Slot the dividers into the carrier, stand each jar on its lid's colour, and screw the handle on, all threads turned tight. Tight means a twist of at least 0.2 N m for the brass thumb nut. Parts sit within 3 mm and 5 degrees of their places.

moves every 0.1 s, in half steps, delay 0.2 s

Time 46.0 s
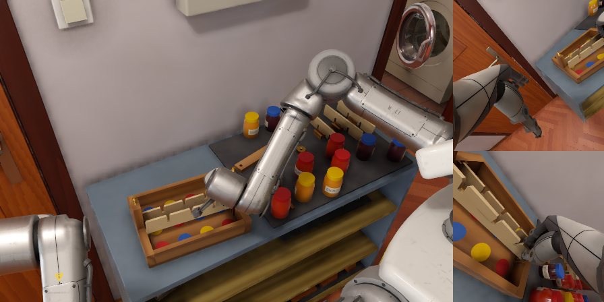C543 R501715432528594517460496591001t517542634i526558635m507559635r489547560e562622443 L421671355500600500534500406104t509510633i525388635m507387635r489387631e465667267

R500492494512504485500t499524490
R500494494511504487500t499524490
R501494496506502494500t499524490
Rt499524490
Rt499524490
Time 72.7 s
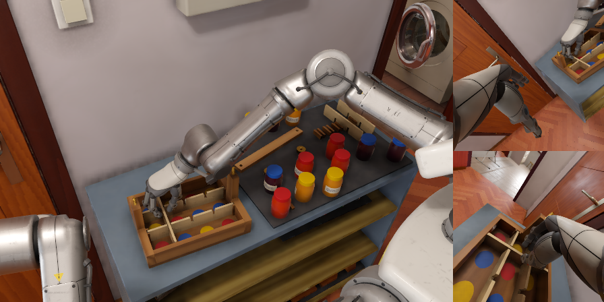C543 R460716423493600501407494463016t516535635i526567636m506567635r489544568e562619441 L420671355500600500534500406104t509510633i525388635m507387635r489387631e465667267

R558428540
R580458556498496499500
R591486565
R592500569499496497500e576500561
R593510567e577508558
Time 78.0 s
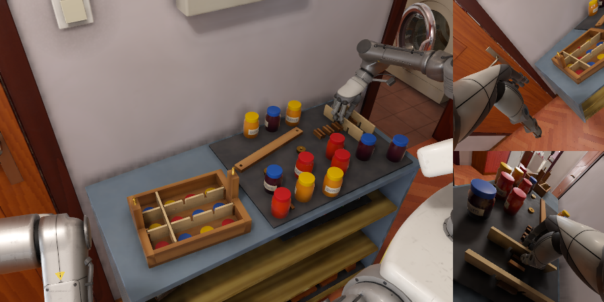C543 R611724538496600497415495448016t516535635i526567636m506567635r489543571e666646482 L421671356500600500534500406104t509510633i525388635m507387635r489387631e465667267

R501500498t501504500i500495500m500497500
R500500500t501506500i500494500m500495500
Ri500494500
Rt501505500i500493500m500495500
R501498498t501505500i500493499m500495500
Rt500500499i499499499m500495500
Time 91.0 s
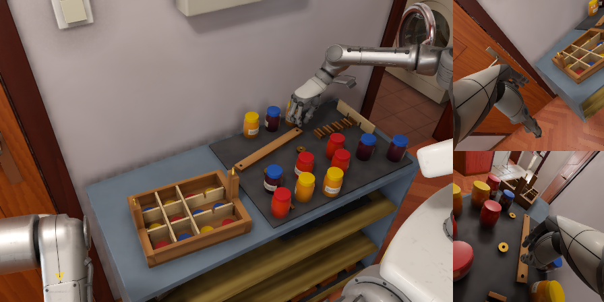C543 R570710517495600496411494456015t516535634i526566636m506566636r489544572e661638482 L421671356500600500534500406104t509510633i525388635m507387635r489387631e465667267

R596508558501496498500
R597508556e504516499
R597508554501498498500e500514500
R597506554e492518505
R594508551501498498500e483522505
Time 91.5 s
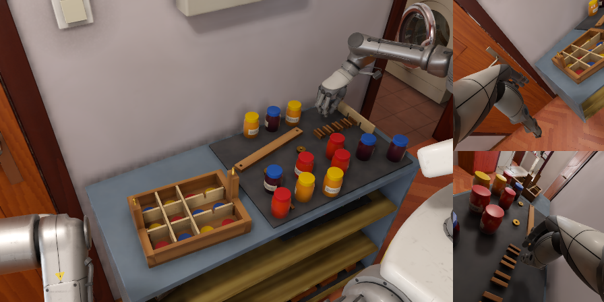C543 R596713533495600496412493453015t516535634i526566636m506566636r489544572e667642481 L421671356500600500534500406104t509510633i525388635m507387635r489387631e465667267

R589512547e473528509
R576514538503498499500e470526513
R553516525
R528508512501498498500
hold
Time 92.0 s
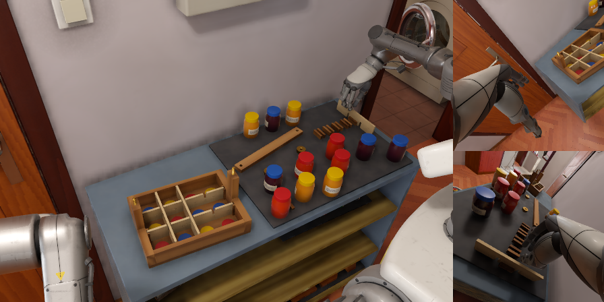C543 R620716546494600497413494452015t516535634i526566636m506566636r489544572e664647482 L421671356500600500534500406104t509510633i525388635m507387635r489387631e465667267

hold
hold
hold
hold
R499498497
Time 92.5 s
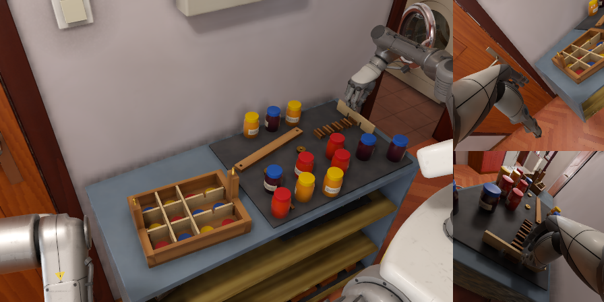C543 R624717548495600497413495451015t516535634i526566636m506566636r489544572e662649483 L421671356500600500534500406104t509510633i525388635m507387635r489387631e465667267

R497498497
hold
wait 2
R501504498
R501512496
R501526496
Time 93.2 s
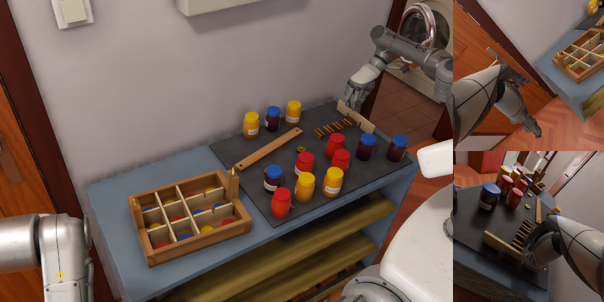C543 R623717548495600497413495451015t516535634i526566636m506566636r489544572e661649483 L421671356500600500534500406104t509510633i525388635m507387635r489387631e465667267

R503534499
R501528498
R501516496
hold
hold
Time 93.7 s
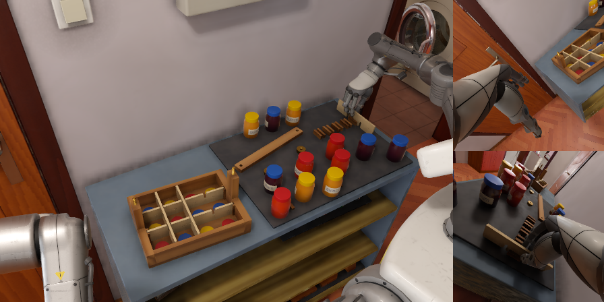C543 R623724548495600497413494451015t516535634i526566636m506566636r489544572e660653483 L421671356500600500534500406104t509510633i525388635m507387635r489387631e465667267

hold
R501498498
hold
Rt500502500i500497500m500497500
Rt501505500i500494500m500494500
Rt501505500i500494500
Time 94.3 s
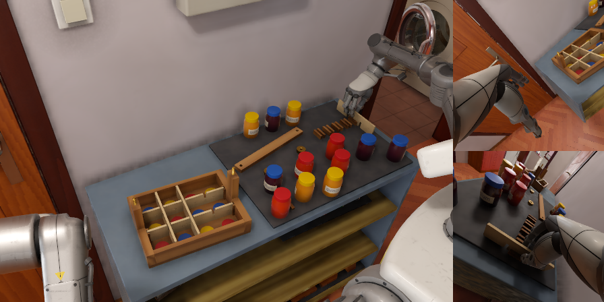C543 R623724548495600497413495451015t516535634i526566636m506566636r489544572e660653483 L421671356500600500534500406104t509510633i525388635m507387635r489387631e465667267

Rt501505500i500493500m500494500
Rt501505500i500493499m500494499
Rt500505498i499497498m500497498
R501500498t501514495i498494497m500494496r500500497
Rt503523490i497491495m499491494
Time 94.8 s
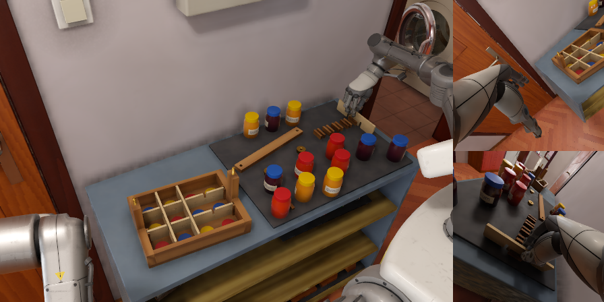C543 R623724548495600497413495451003t517539635i527559636m507559636r489544572e660653483 L421671356500600500534500406104t509510633i525388635m507387635r489387631e465667267

Rt503524490i497488496m499490495r500500497
Rt502523490i497488495m499489494r500500497
Rt502522491i497487495r500500497
Rt502522491r500500497
Rt502523491m500489495r500500497
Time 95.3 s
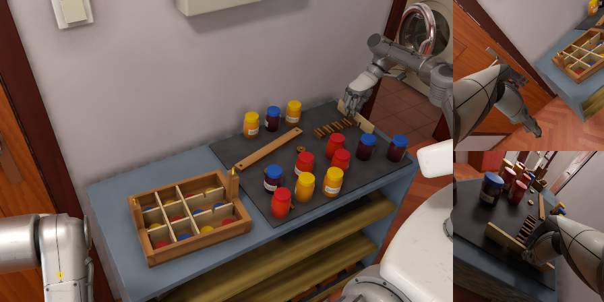C543 R623725548495600497413495451001t517542634i526559636m506559635r489544568e660654484 L421671356500600500534500406104t509510633i525388635m507387635r489387631e465667267

R501496496t502523491r500501497
R501492496t502523491r500501497
R501476498t502523490r500501497
R499458497t502523490m498489494
R495432492500502500500t502523490r500501499
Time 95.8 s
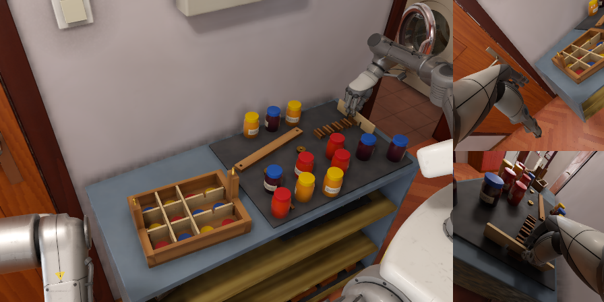C543 R623724548495600497413495451001t517542634i526559636m508559635r489545563e660653483 L421671356500600500534500406104t509510633i525388635m507387635r489387631e465667267

R485412484t502523490r499502499e522446491
R462412465t502523491
R441428447t502523491
R428450436t502523491
R421464431499502502500t502523490
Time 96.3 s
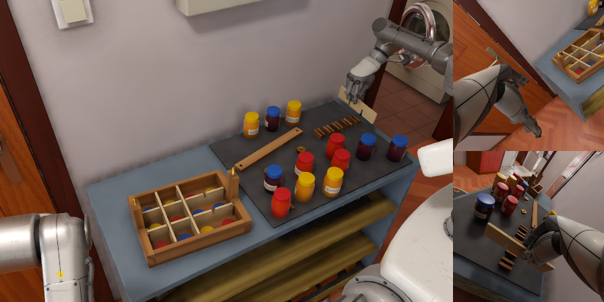C543 R619707545495600498413495452001t517542634i526559636m507558635r489547560e667642481 L421671356500600500534500406104t509510633i525388635m507387635r489387631e465667267

R417472430t502523490e512472490
R415478429t502523490
R414480426t502523491
R416482427499502502500t502523491
R416482427t502523491e483488505
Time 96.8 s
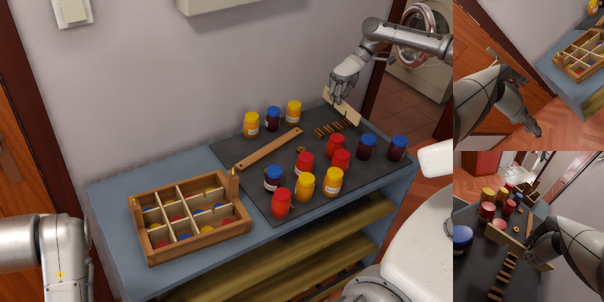C543 R598697527496600498412495453001t517542634i526559636m507558635r488547560e674633477 L421671356500600500534500406104t509510633i525388635m507387635r489387631e465667267

R415482429499502502500t502523490e475482506
R415482429t502523490
R416482427t502523490
R415482429t502523491
R417482430499502502500t502523491
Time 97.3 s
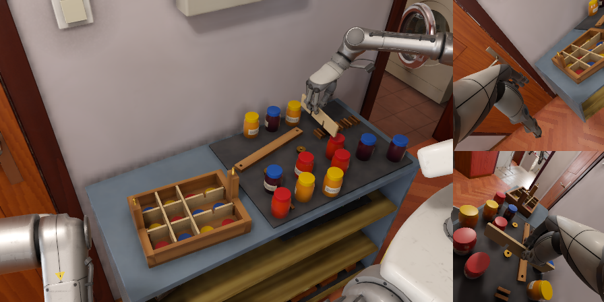C543 R574693508496600498411495454001t517542634i526559636m507558635r488547560e670629478 L421671356500600500534500406104t509510633i525388635m507387635r489387631e465667267

R417482430t501523491e447484511
R418480428t501523490m499490495e442478509
R416480427t501523490
R418482428500502500500t501523490
R417482430t501523491
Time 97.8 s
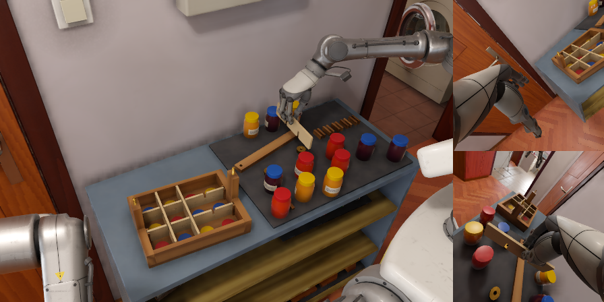C543 R553689491496600497411495455001t517542634i526559636m507558635r488547560e657625480 L421671356500600500534500406104t509510633i525388635m507387635r489387631e465667267

R417482430501502503500t501523491e425480501
R419482430t501523491e420478497
R418480428t501523490e418476492
R417480430499502502500t501523490e413478488
R419482430t501523490e412478483
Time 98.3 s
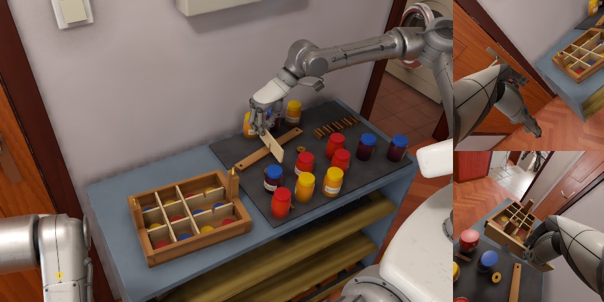C543 R528684470496600498410495456001t517542634i526559636m506558635r488547560e638620481 L421671355500600500534500406104t509510633i525388635m507387635r489387631e465667267

R419484430t501523490
R419488430501502503500t501523491
R419500430t501523491e406490470
R422516434t501523491e407498469
R438548448t501523490e422516476
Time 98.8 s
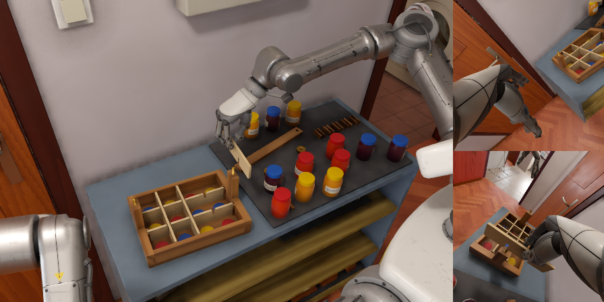C543 R507680452496600498410495457001t517542634i526559636m506558635r488547560e615614476 L421671355500600500534500406104t509510633i525388635m507387635r489387631e465667267

R459578466499502502500t501523490e439532486
R482596485t501523490e456542497
R499600497t500523490e471544502
R506586502t500523491
R504562501t500523491
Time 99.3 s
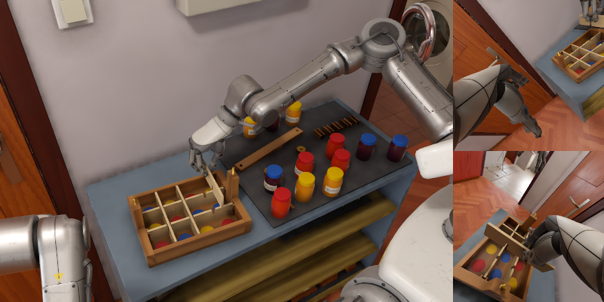C543 R490695438496600498409495458001t517542634i526559636m506558635r488547560e596618470 L420671355500600500534500406104t509510633i525388635m507387635r489387631e465667267

R504532499t500523491
R504510499t500523490
Rt500523490
Rt500523490
Rt500523490
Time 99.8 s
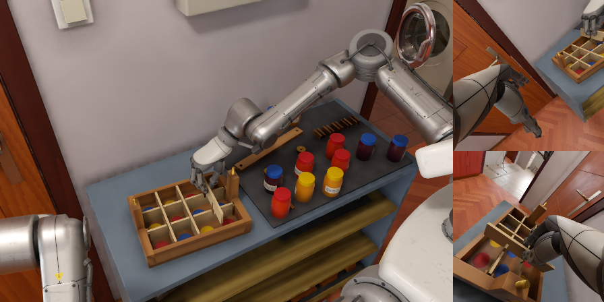C543 R490709438495600498409495458001t517542634i526559636m506558635r488547560e593624471 L420671355500600500534500406104t509510633i525388635m507387635r489387631e465667267

Rt500523490
R504498499t500522490
R506498502t500522491
Rt500523491
Rt500523491
Rt500523491
Rt500523490
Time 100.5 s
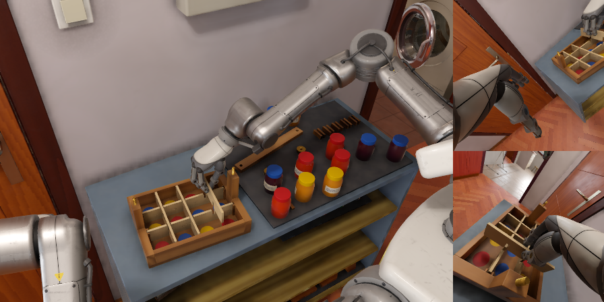C543 R490709439495600498409495458001t517542634i526559636m506558635r488547560e594625471 L421671355500600500534500406104t509510633i525388635m507387635r489387631e465667267

R503502499t500523490
R503506499t500523490
R502508501500498500500t499522490
R500508500t499522491
R500510500t499522491
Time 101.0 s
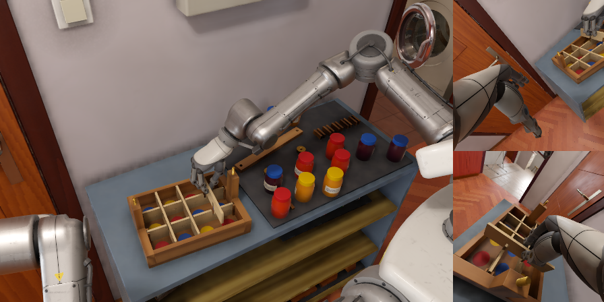C543 R490710439495600498409495458001t517542634i526559636m506558635r488547560e593625471 L421671355500600500534500406104t509510633i525388635m507387635r489387631e465667267

R502510501t499523491
R504510499t499523491
R504508499t499523491
R503510499t499523491
R503510499t499523490
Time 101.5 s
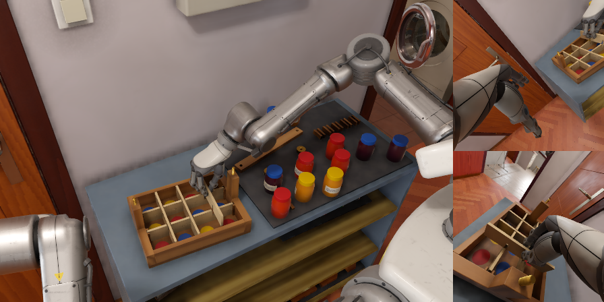C543 R490713439496600498410495457001t517542634i526559636m506558635r488547560e592627472 L421671355500600500534500406104t509510633i525388635m507387635r489387631e465667267

R504510499t499523490
R504510499t499523491
R503510499t499522491e492506497
R503510499t499522491e491508497
R503510499t499522491e494512500
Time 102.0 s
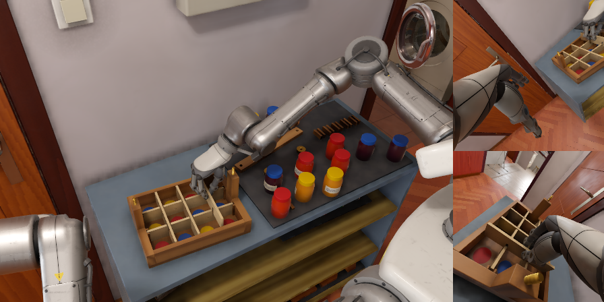C543 R490716439496600498410495457001t517542634i526559636m506558635r488547560e592629472 L421671355500600500534500406104t509510633i525388635m507387635r489387631e465667267

R503510499t499522491e494512500
R503510499t499523491e492512499
R504512499t499522491m500491496e494514500
R504512501t498522491e494514500
R504514501t498522491e492508497
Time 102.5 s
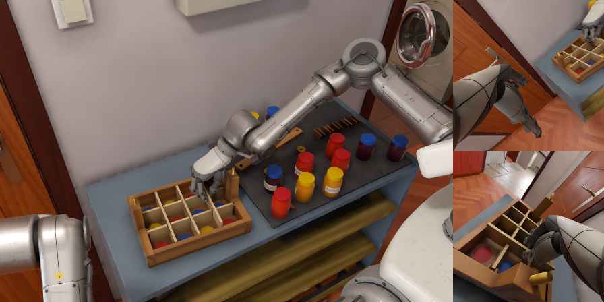C543 R490719439495600498410495457001t517542634i526559636m506558635r488547560e591631472 L421671355500600500534500406104t509510633i525388635m507387635r489387631e465667267

R504514501t498522491
R504512501t498522491
R503510499t498522491m499490495
R503510499t498522491
R503510499t498522491
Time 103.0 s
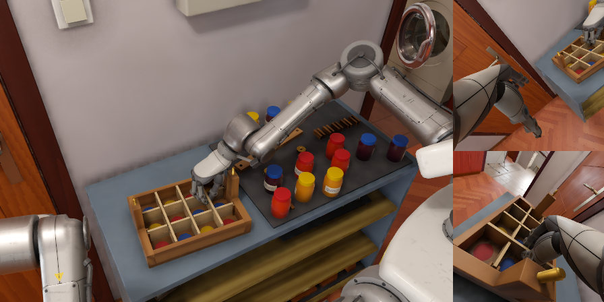C543 R490722439495600498410495457001t517542634i526559636m507559636r488547560e590632472 L421671355500600500534500406104t509510633i525388635m507387635r489387631e465667267

Rt498522491
Rt498522491
R504502499t498522491
Rt498522491
Rt499494500i500505501m500505500
Rt499493499i499505501
Rt499494498i499505500
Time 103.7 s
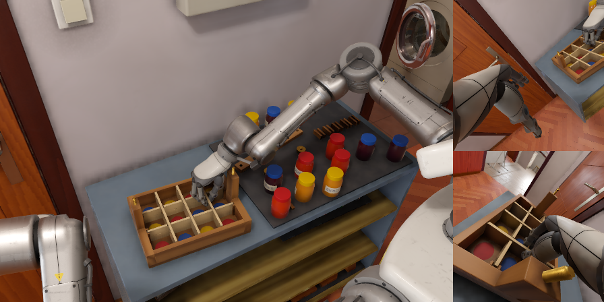C543 R490724439495600498410495457001t517542634i526559636m507559635r488547560e590634472 L421671355500600500534500406104t509510633i525388635m507387635r489387631e465667267

Rt499493499i499505500m500505499
Rt499497501i500505500m500505500
Rt500499502i501502500m500503501
Rm500501501
Ri500499499
